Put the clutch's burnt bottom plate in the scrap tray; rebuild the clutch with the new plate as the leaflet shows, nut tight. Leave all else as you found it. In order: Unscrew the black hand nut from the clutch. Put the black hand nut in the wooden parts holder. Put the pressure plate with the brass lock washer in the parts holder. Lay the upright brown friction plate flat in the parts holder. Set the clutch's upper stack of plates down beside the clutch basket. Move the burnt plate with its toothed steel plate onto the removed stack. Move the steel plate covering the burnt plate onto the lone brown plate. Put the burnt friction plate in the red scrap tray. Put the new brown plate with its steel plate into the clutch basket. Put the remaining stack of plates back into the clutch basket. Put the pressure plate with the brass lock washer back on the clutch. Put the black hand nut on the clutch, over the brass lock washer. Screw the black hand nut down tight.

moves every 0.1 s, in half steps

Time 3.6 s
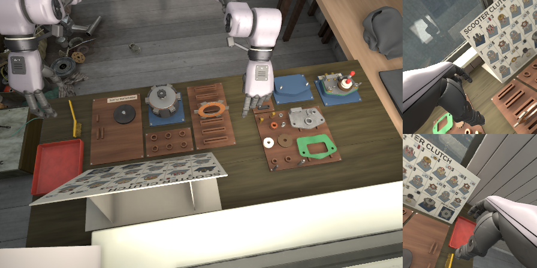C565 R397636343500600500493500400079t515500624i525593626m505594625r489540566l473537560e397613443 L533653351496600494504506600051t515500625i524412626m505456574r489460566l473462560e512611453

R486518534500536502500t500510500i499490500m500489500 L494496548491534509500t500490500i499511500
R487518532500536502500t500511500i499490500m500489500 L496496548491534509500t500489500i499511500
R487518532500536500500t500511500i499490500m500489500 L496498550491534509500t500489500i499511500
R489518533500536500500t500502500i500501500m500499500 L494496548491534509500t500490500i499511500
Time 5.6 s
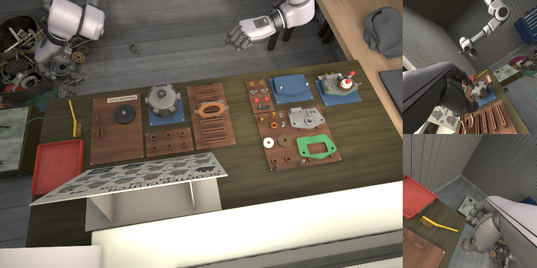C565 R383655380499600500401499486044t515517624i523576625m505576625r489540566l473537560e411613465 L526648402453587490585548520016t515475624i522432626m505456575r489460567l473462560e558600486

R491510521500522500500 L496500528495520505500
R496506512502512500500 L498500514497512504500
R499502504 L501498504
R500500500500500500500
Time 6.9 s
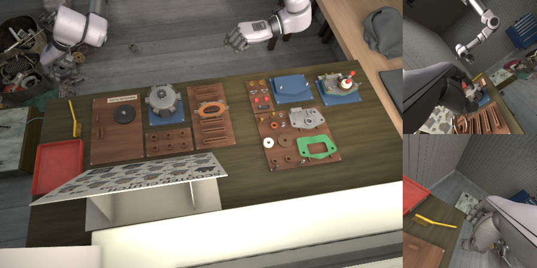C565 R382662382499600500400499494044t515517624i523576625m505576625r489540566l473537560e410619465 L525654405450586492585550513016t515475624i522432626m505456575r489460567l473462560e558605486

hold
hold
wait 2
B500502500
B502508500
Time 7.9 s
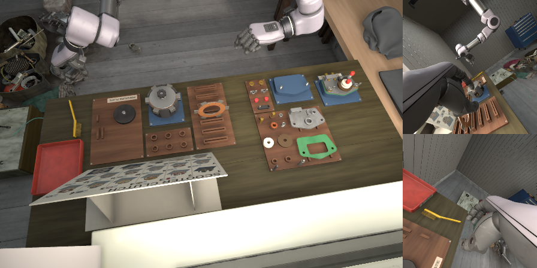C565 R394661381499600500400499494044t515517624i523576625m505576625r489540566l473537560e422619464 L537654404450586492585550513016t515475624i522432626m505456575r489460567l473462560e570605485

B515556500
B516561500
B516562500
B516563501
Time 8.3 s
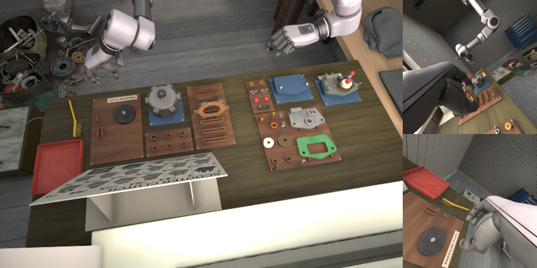C565 R421662378499600500400499494044t515517624i523576625m505576625r489540566l473537560e449619461 L564654402450586492585550513016t515475624i522432626m505456575r489460567l473462560e597605482

L500500500 B516562501
B515559500
B514554500
B512549500
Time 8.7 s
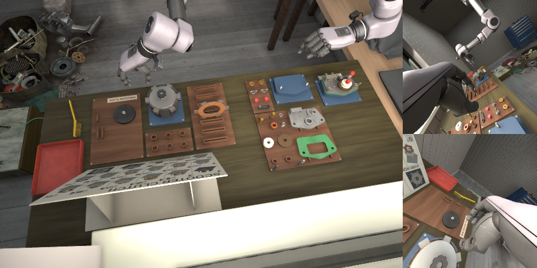C565 R448662376499600500400499494044t515517624i523576625m505576625r489540566l473537560e476619459 L591654399450586492585550514016t515475624i522432626m505456575r489460567l473462560e624605480

B510539500
B508530500
B505519500
B502508500
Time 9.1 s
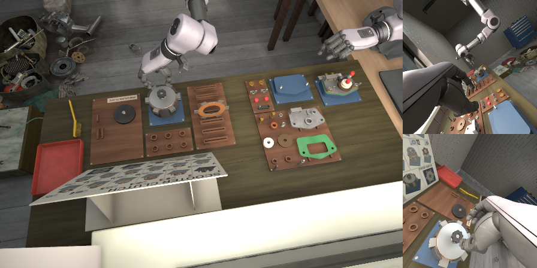C565 R463662374499600500400499494044t515517624i523576625m505576625r489540566l473537560e490619457 L606654398450586492585550514016t515475624i522432626m505456575r489460567l473462560e638605478

hold
hold
hold
hold
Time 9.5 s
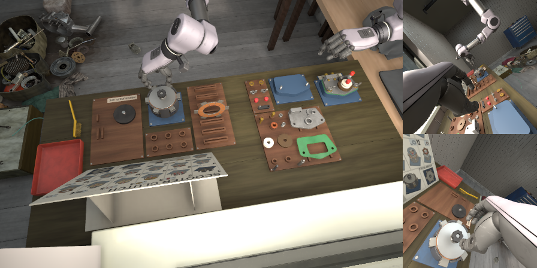C565 R462662374499600500400499494044t515517624i523576625m505576625r489540566l473537560e490619457 L605654398450586492585550514016t515475624i522432626m505456575r489460567l473462560e638605478

hold
hold
R502518500500498500500t500504500i500497500m500497500
R502538500500496500500t500506500i500495500m500495500
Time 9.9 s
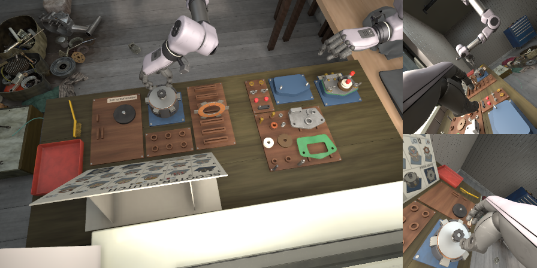C565 R463663374499600500400499493043t515518624i523576625m505576625r489540566l473537560e490619458 L605654398450586492585550514016t515475624i522432626m505456575r489460567l473462560e638605479

R502548500500496500500i500495500m500495500
R502548500500496500500t500505500i500495500m500495500
R502542500t500504500i500495500m500495500
R500534500t500504500i500495500m500495500
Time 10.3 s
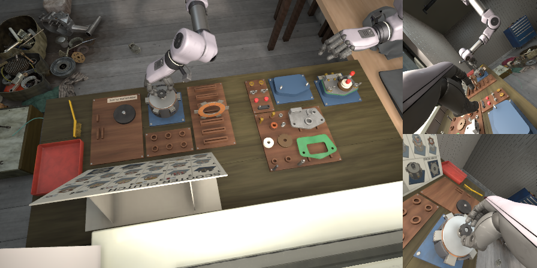C565 R463674374499600500400499490029t515525625i522568625m505568625r489540566l473537560e489619458 L606654398450586492585550514016t515475624i522432626m505456575r489460567l473462560e638605479

R500518500t500504500i500495500m500495500
R500506500t500501500i500499500m500499500
Rt501515496i499493498m500494497r500500499l500500499
Rt503529489i499486495m500487494r500500497l500500497
Rt504538483i498481493m500482492
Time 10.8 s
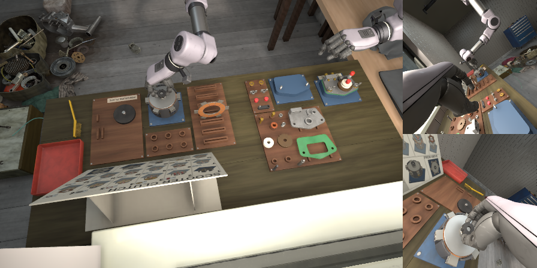C565 R463675374499600500400499490024t515527624i522566625m505566625r489540565l473538559e489619458 L606654398450586492585550514016t515475624i522432626m505456575r489460567l473462560e638605479

Rr500500497l500500497
Rt504536484i498480493m500481492r500500497l500500498
Rr500500497l500500498
R500502502500478500500r500500497l500500498
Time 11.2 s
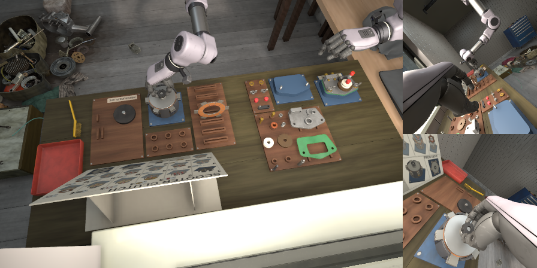C565 R463675374499600500401499489022t515528624i522566625m505566625r489540561l473538555e489619458 L606654398450586492585550514016t515475624i522432626m505456575r489460567l473462560e638605478

R500502502500438500500
R500500502500412500500r500501497l500501498
R500502502500404500500
R500502502500400500500
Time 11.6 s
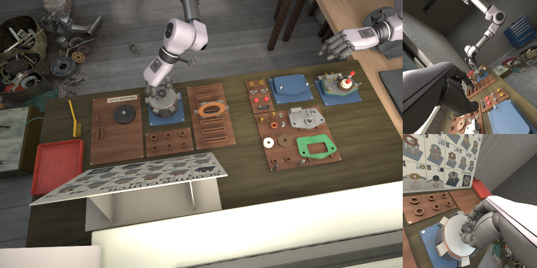C565 R463675374499600500427499431022t515528624i522565625m505566625r488541557l473538553e483617471 L606654398450586492585550514016t515475624i522432626m505456575r489460567l473462560e638605478

R500500502498400500500r500501499l500501498
R500500502498402498500
R500502500500400498500
R500502500500402500500r500501499l500501499
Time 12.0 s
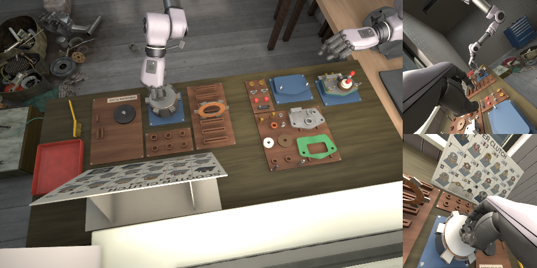C565 R463675375499600499492499400022t515528624i522565625m505566625r488542557l472539551e465613479 L605654398450586492585550514016t515475624i522432626m505456575r489460567l473462560e638605478

R500500500498400498500
R500502500500400498500
R500500500500398498500
R500500500500400498500
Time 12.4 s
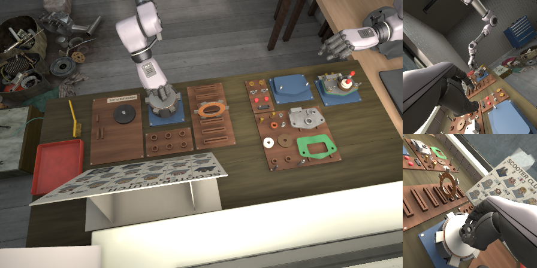C565 R463675375500600499561499421022t514528624i522565625m505566625r488543556l472540550e441606472 L605654398450586492585550514016t515475624i522432626m505456575r489460567l473462560e638605478

R500502498500402498500
R500500498500400498500
R500500498500400498500
R500500498502402498500
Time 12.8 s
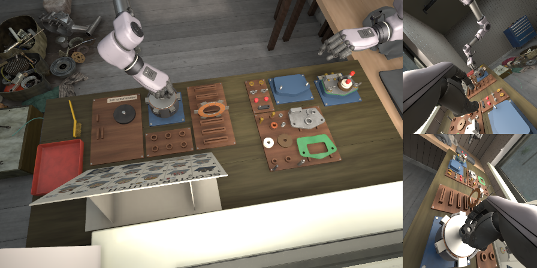C565 R463675375500600499598500482022t514528624i522565625m505565625r488543556l472540550e432604456 L605654398450586492585550514016t515475624i522432626m505456575r489460567l473462560e638605479

R500500498502400498500
R502500498502400498500
R502500498500402500500
R502500498502424500500
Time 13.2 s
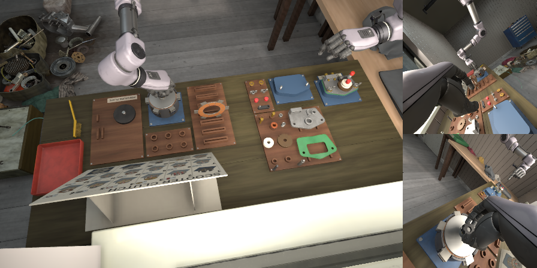C565 R462675375501600500586499551022t515528624i522565625m505565625r488543556l472540550e444610439 L605654398450586492585550514016t515475624i522432626m505456575r489460567l473462560e638605479

R504500499502460500500
hold
hold
hold
R504500499500504498500t502520494i499491498m500491497
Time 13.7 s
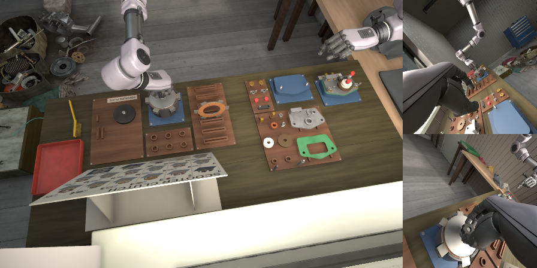C565 R462675375501600500581499559022t515528624i522565625m505565625r488543556l472540550e448612435 L605654398450586492585550514016t515475624i522432626m505456575r489460567l473462560e638605479

R504500499500506498500t499500500i500499500m500499500
R504502501500508500500t500499500i500501500m500501500
R502502500500508500500
R502500498500508500500t500501500i500501500m500501500
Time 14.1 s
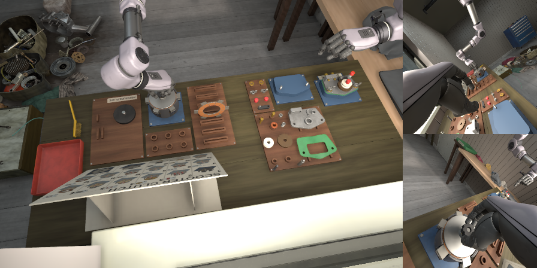C565 R463675375501600501583499555027t514524624i522566625m505566625r488543556l472540550e447611436 L606654398450586492585550514016t515475624i522432626m505456575r489460567l473462560e638605479

R506500499500510500500t500501500i500501500m500501500
R525500496500518502500t501497500i500505500m500505500
R545500495500526502500t501493499i501509500m500508500r500498505l500499504
R551500496498528500500t500493499i501509500m500509500r500499505l501498506
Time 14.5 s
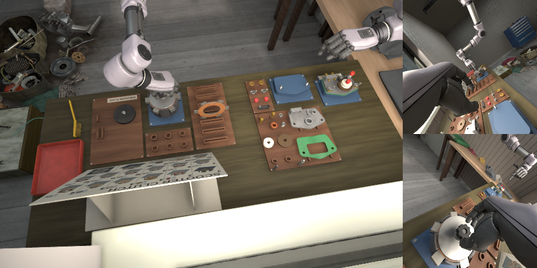C565 R467675374500600500590500544041t514515625i523571625m505571625r488542557l472540551e448612438 L605654398450586492585550514016t515475624i522432626m505456575r489460567l473462560e638605478

R542502501500530500500t501499499m500505500r500499505l501498506
R533502509500532500500t502505499i500502500r500499505l500499504
R526500516500530498500t504508500r500499505l500500503
R512500524500530498500t506509500l500500502
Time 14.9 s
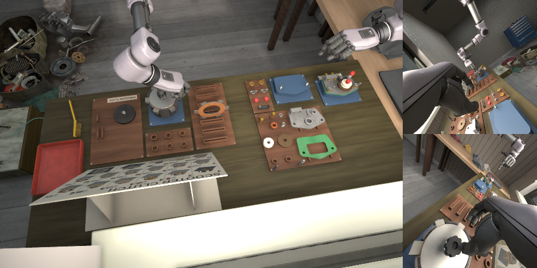C565 R475675374500600499597500524048t511513623i523577625m505576625r489540564l473538558e449613444 L606654398450586492585550514016t515475624i522432626m505456575r489460567l473462560e638605478

R498502526502532500500t507506500
R484502522502532500500t506502501
R478502513500532500500t504498501
R471500502500530500500t501496501
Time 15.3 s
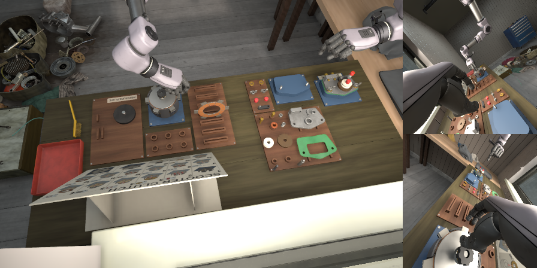C565 R473675378500600500600500501038t518523624i523577625m505576625r489540566l473538559e443611453 L606654398450586492585550514016t515475624i522432626m505456575r489460567l473462560e638605478

R469500493500530500500t499494501
R469500481498530500500t497493501
R474500470498530500500t496493501
R484500463498530502500t494494500
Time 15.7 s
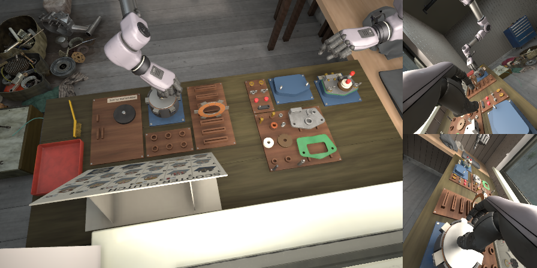C565 R467675376500600501598500478045t521516625i523577625m505576625r489540566l473538559e436607455 L605654398450586492585550514016t515475624i522432626m505456575r489460567l473462560e638605478

R497498457498530500500t493498500
R512498461498530500500t493503500
R519498469500530500500t495507500
R526498478500530500500t498510500
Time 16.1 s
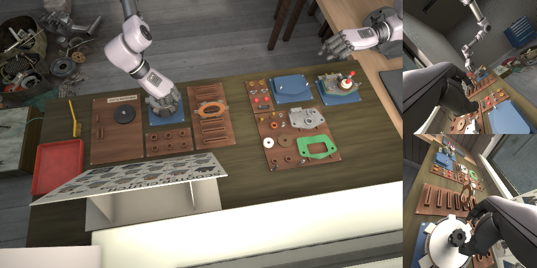C565 R468675368500600500590500457053t511508625i523577625m505576625r489540566l473538559e440609454 L605654398450586492585550514016t515475624i522432626m505456575r489460567l473462560e638605478

R530500489500530500500t502511499
R528500502500530500500t505511499
R518502515500532500500t506507500
R504502523500532500500t506502500
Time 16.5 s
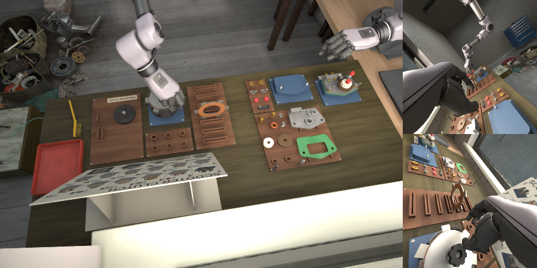C565 R473675367500600500579500438039t512523623i523577625m505576625r489540566l473538559e446612459 L606654398450586492585550514016t515475624i522432626m505456575r489460567l473462560e638605479

R496502526500530500500t505498501
R484502522500530500500t503496501
R475502518500530500500t501494501
R466502509500530502500t499492501
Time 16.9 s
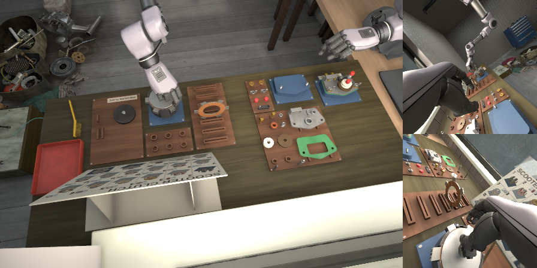C565 R472675371501600500565500424037t518524624i523577625m505576625r489540566l473538559e446610468 L606654398450586492585550514016t515475624i522432626m505456575r489460567l473462560e638605478

R462500500498530502500t497491501
R464498486498530502500t495492500
R466498474500528502500t493495500
R477498466500528500500t493500499
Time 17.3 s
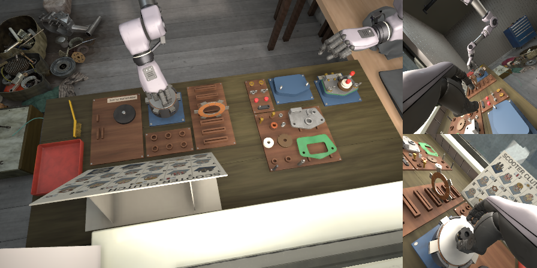C565 R463675370500600501544501410051t517510625i523577625m505576625r489540566l473538559e445609470 L605654398450586492585550514016t515475624i522432626m505456575r489460567l473462560e638605478

R490498464498530500500t495505500
R501498466498530502500t498508500
R513498470500530502500t501510500
R520498479500530500500t505511500
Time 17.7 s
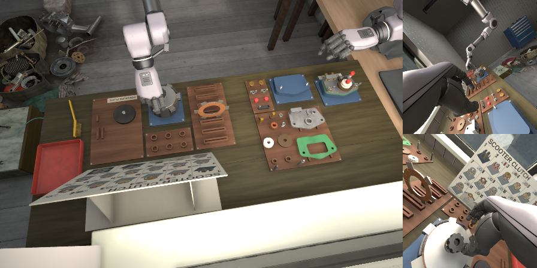C565 R462675364499600500523501403050t507511624i523577625m505576625r489540566l473538559e452613466 L605654398450586492585550514016t515475624i522432626m505456575r489460567l473462560e638605478

R526500492498530500500t508510500
R523504510500532500500t508504500
R517504519500532500500t506499500
R506502525500532500500t504496501
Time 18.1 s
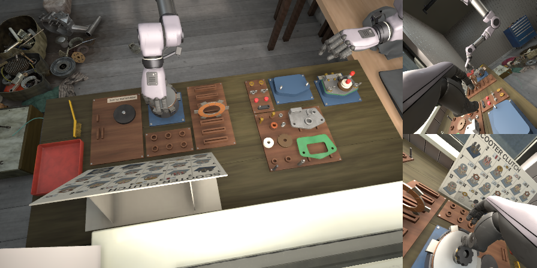C565 R466674364500600500500500400037t516525623i523577625m505576625r489540566l473538559e463616468 L606654398450586492585550514016t515475624i522432626m505456575r489460567l473462560e638605479

R497502532500530500500t502493501
R485502532500530500500t500492501
R476502526500530500500t497492501
R467500517502528502500t495493501
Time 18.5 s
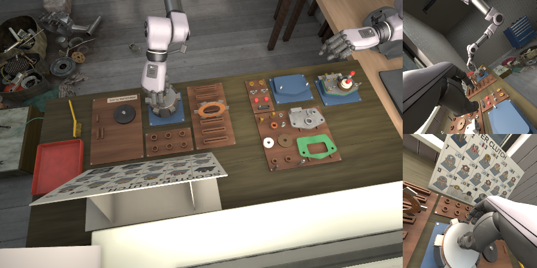C565 R464674370501600500477500403044t521518624i523577625m505576625r489540566l473538559e467615474 L606654398450586492585550514016t515475624i522432626m505456575r489460567l473462560e638605479

R462500508502528502500t493496500
R462498494500530502500t494500500
R468498483498530500500t495504499
R475498476500528500500t498507499
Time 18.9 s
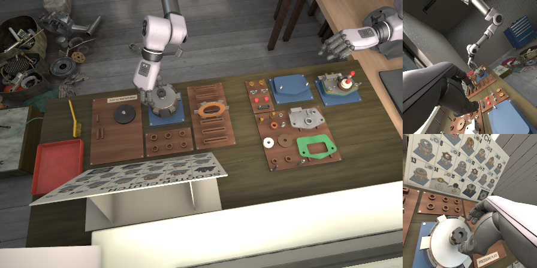C565 R457675370500600500456500410052t513509625i523577625m505576625r489540566l473538559e465615473 L606654398450586492585550514016t515475624i522432626m505456575r489460567l473462560e638605478

R484498471500528502500t500509499
R498498471500530502500t503510500
R512498474498532500500t506508500
R523498483498530498500t508505501
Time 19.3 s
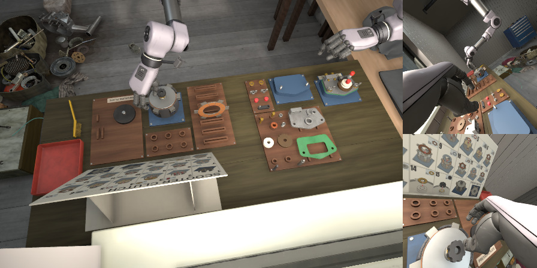C565 R455674365500600500438499422040t509522623i523577625m505576625r489540566l473538559e469617466 L605654398450586492585550514016t515475624i522432626m505456575r489460567l473462560e638605479

R529502497500530500500t508499501
R535504499502532500500t505496501
R538502500502532500500t503493501
R532500515500530500500t500494501
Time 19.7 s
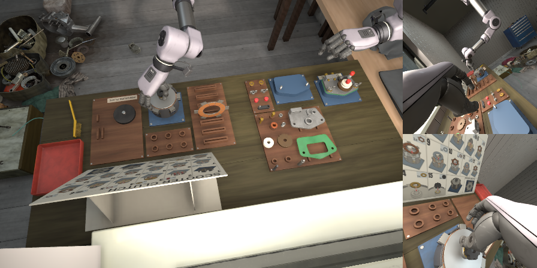C565 R460674364500600500423500436040t518522624i523577625m505576625r489540566l473538559e480619462 L606654398450586492585550514016t515475624i522432626m505456575r489460567l473462560e638605479

R521500536500528500500t498496500
R505498547500526502500t497498500
R495496544500522502500
R494496527500512502500
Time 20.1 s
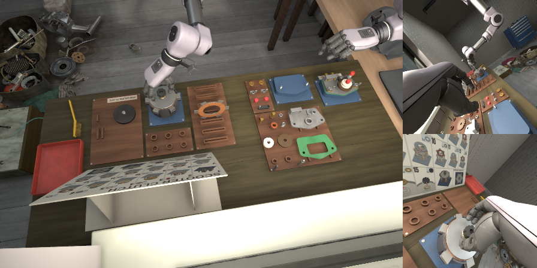C565 R464674372499600500412499453044t516517624i523577625m505576625r489540566l473538559e486618466 L606654398450586492585550514016t515475624i522432626m505456575r489460567l473462560e638605479

hold
R500500500500500500500
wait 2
Rt500502500i500498500m500498500
Rt500506500i500495500m500495500
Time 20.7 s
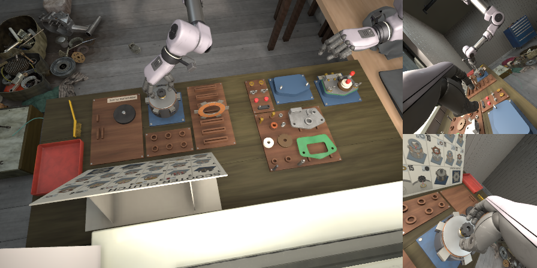C565 R463674374499600499410499456044t515517625i523576625m505576625r489540566l473538559e486618467 L606654398450586492585550514016t515475624i522432626m505456575r489460567l473462560e638605478

hold
Rt500505500i500495500m500495500
Rt500504500i500495500m500495500
Rt500504500i500495500m500495500
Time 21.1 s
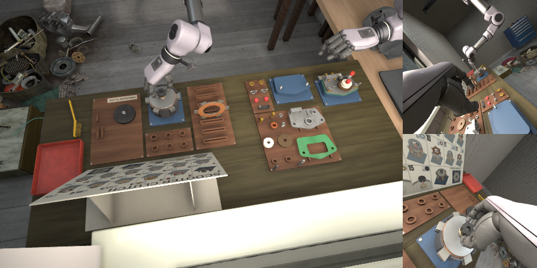C565 R463674374499600499410499456031t515523625i523570625m505569625r489540566l473538559e486618467 L606654398450586492585550514016t515475624i522432626m505456575r489460567l473462560e638605479

Rt500505500i500495500m500495500
Rt500505500i500499500m500500499
Rt500503499i500498499m500498499
Rt501510497i500495498m500495498r500500498l500500499
Rt501515496i499491498m500492498r500500497l500500497
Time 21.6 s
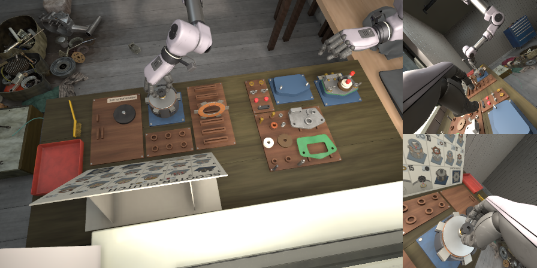C565 R463674374499600499410499456026t515527624i522568625m505567625r489540565l473538559e486618467 L606654398450586492585550514016t515475624i522432626m505456575r489460567l473462560e638605479

Rt501516495m500492497
Rt502516495i499491498m500492497r500500497l500500498
Rr500500497l500500498
Rl500500498
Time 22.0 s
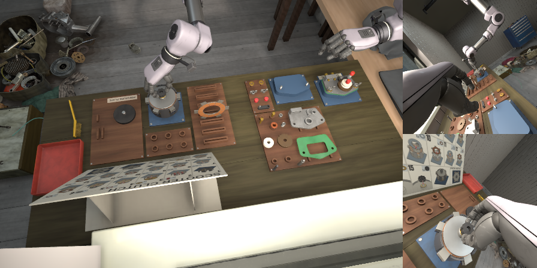C565 R463674374499600499410499456024t515528624i522567625m505566625r489540560l473538555e486618467 L606654398450586492585550514016t515475624i522432626m505456575r489460567l473462560e638605479

Rt502516496r500500497l500500498
hold
Rr500501497l500501498
hold
R500498500
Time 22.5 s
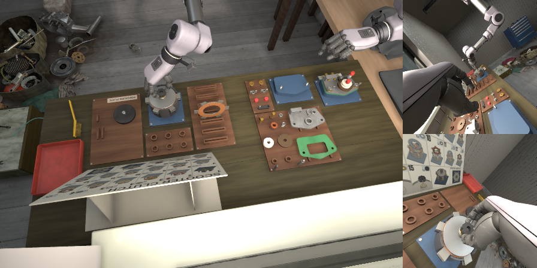C565 R463674374499600499410499456024t515528624i522567625m505566625r488541557l473538553e486618467 L606654398450586492585550514016t515475624i522432626m505456575r489460567l473462560e638605478

R500496500r500501499l500501499
hold
R500496500
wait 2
R500496500500458500500
R500498500500416500500
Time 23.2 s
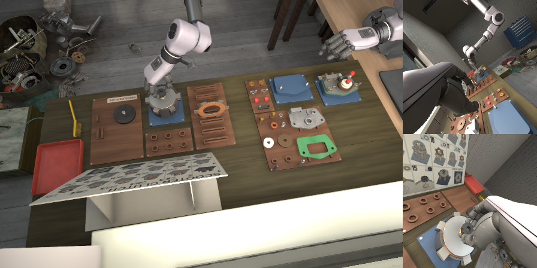C565 R463674374499600500412499452024t515528624i522567625m505566625r488542556l472539552e484617470 L606654398450586492585550514016t515475624i522432626m505456575r489460567l473462560e638605478

R500498500500398500500
R500498500500396500500
R500498500498396498500
R500498500498406498500
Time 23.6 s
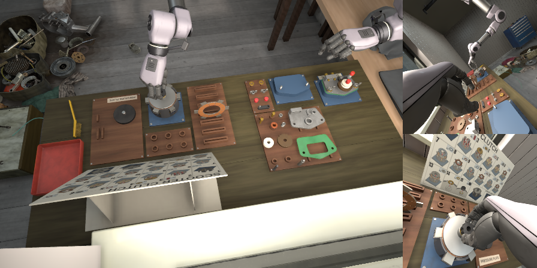C565 R463674375499600499478499403024t515527624i522567625m505566625r488542556l472539552e466613479 L606654398450586492585550514016t515475624i522432626m505456575r489460567l473462560e638605478

R500496500498442498500
R502494498500480498500
hold
R502496498500500500500
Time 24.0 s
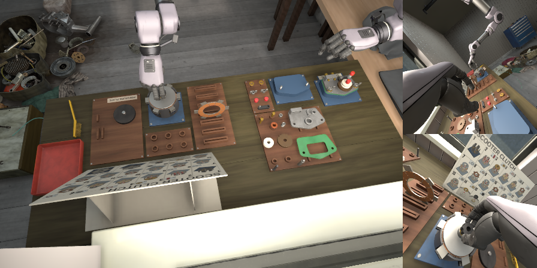C565 R463673375500600499504499400024t515527624i522567625m505566625r488542556l472539552e457611479 L605654398450586492585550514016t515475624i522432626m505456575r489460567l473462560e638605478

hold
hold
R500496498500458500500
R500498498500416500500
R500498500500400498500
